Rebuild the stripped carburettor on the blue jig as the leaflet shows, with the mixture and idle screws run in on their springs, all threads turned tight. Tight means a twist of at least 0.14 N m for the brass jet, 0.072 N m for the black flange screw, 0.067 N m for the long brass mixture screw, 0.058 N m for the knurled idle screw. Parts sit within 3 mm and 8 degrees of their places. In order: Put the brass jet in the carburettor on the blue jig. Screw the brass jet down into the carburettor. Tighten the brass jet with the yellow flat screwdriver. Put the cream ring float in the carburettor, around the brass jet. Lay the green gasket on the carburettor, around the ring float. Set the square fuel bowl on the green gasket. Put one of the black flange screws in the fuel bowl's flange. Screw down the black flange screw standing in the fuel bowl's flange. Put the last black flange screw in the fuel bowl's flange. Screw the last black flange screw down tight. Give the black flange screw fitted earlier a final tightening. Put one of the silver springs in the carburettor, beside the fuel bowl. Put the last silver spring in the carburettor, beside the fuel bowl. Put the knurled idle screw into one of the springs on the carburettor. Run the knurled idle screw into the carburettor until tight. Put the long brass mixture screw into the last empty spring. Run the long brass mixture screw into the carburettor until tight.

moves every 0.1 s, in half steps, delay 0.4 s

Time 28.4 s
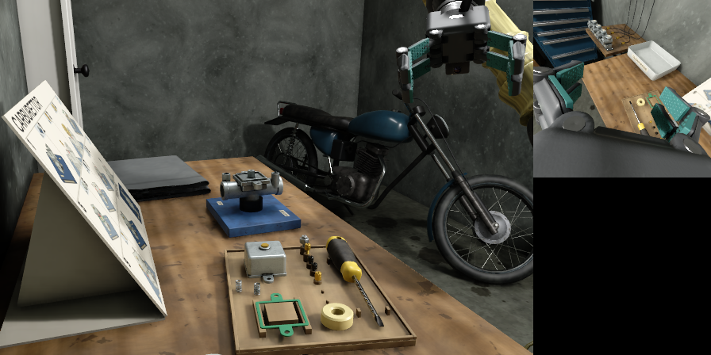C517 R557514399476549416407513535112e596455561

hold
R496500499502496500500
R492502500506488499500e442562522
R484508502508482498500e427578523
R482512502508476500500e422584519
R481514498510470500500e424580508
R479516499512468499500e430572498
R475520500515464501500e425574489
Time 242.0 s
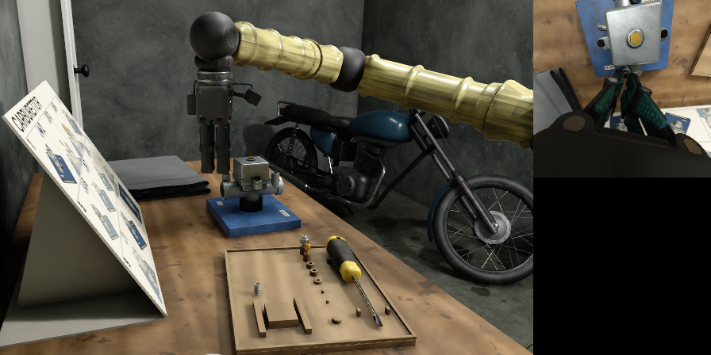C517 R475559469500600500494500400008e550519562

R500500498500500500506
hold
R502500500
hold
hold
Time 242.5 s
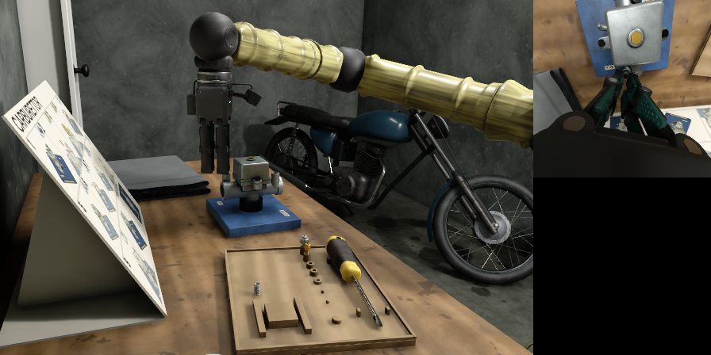C517 R475559469501600500494500400009e550519562

hold
R501476498500502500500
R502452493500506500500
R510442471500526500500
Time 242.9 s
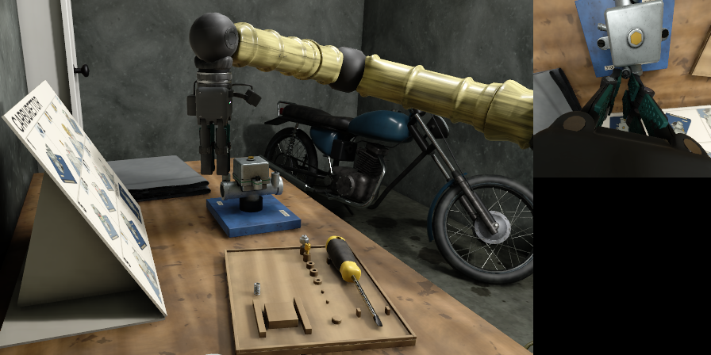C517 R475560469500600500494500400014e550520562

R520448446500548500500e484472469
R527470424500566500500e479476462
R530494411500580500503
R533510404500586500500e484442450
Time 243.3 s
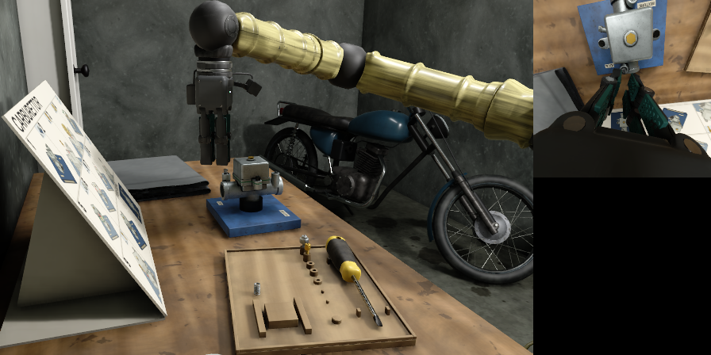C517 R475553468500600499489499401014e550517561

R534522401500588498500e499400443
R536528401498590500500e510370428
R536532401498590500500e518358411
R536538401498592499500e523358392
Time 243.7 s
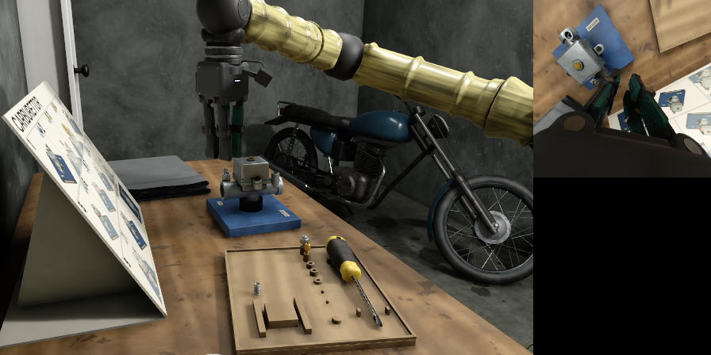C517 R481548451500600500441500419017e546511553

R535542403498592499500e513394390
R532542408498588500500
R529546413498584500500
R529548415498578500500
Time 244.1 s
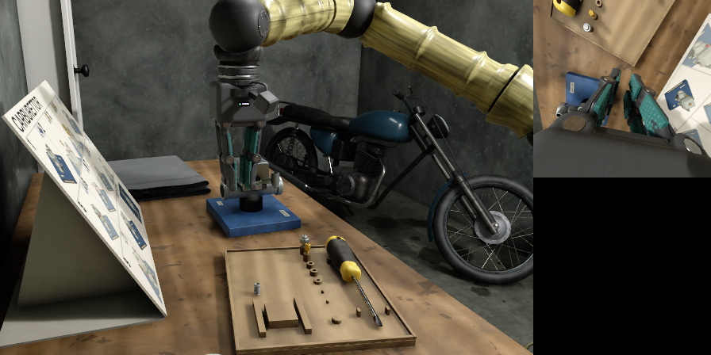C517 R488554432500600500406500466017e547486537

R526542426498566500500
R522536439498554500500
R515532457498540500500
R510524471498528500500
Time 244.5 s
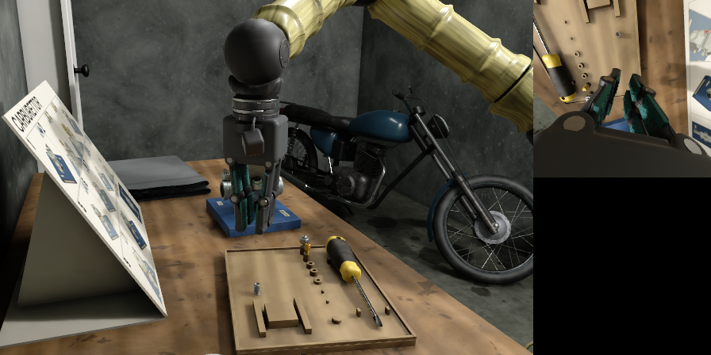C517 R496565410500600500408500538017e547469515

R505512486500514500500
R503504495500504500500
hold
hold
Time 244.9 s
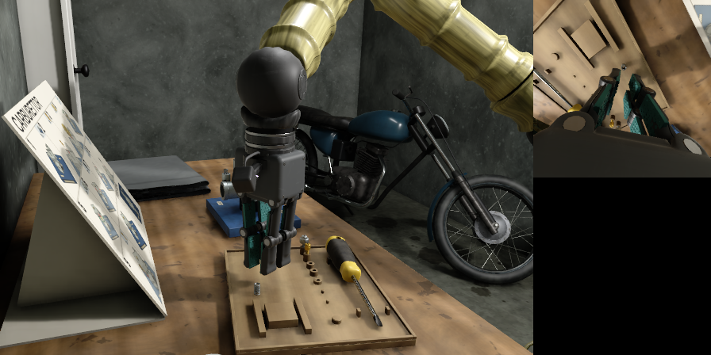C517 R500572399500600500426500567017e546466500

R498510500
R498520500
R498522500
R500516500
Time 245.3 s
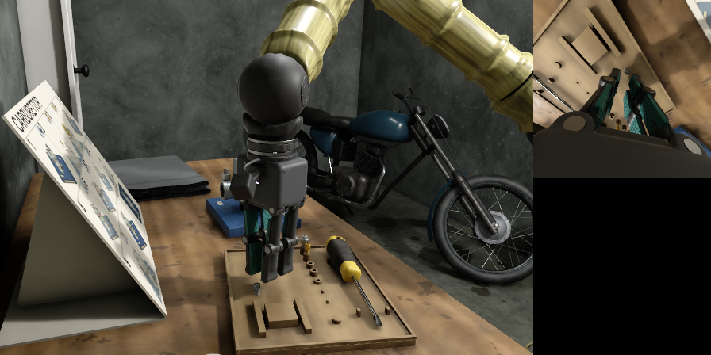C517 R500574397500600500431500572017e546466497

R500508500
hold
R500500500500500498483
hold
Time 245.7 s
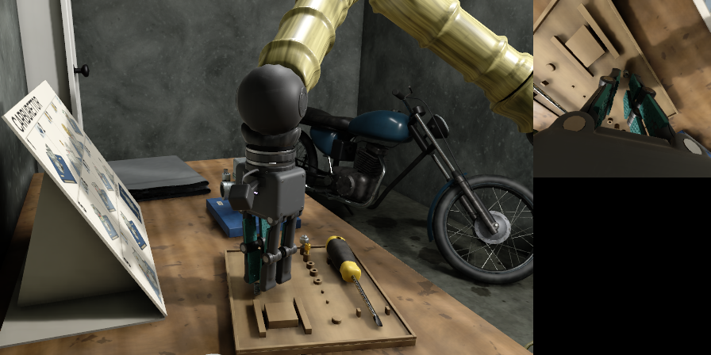C517 R500577397500600500430500572017e545467497

hold
hold
hold
hold
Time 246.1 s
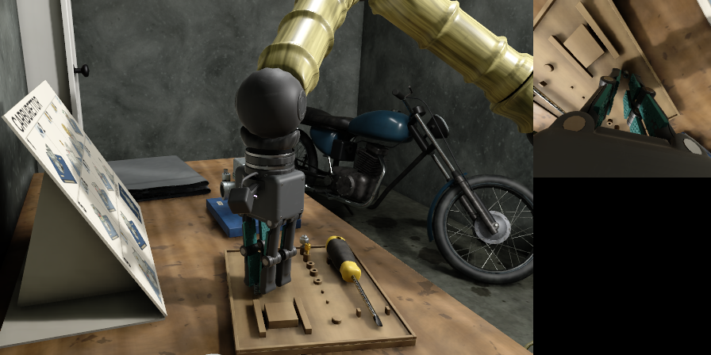C517 R500579397501600500430500572011e544468497

R501480504
R503460512e520478514
R505448538
R508446568
R510448592
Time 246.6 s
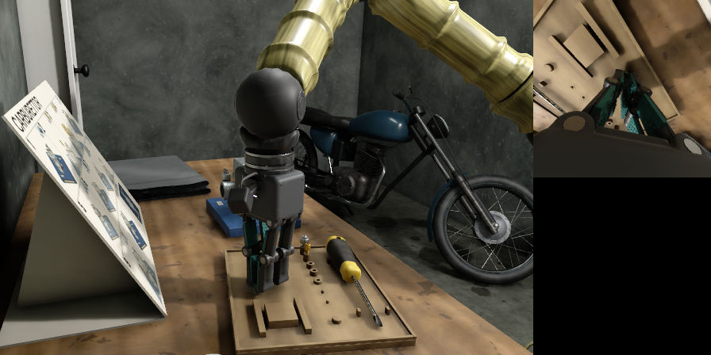C517 R500578397501600500430501572008e544468497

R510450602
R512454604
R511458606502502500500
R512460610
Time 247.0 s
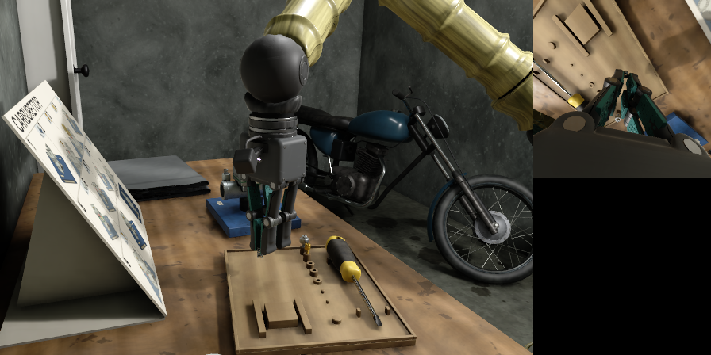C517 R501567408500600500430500572008e550463506

R510462611
R510466611
R512470610
R512476610
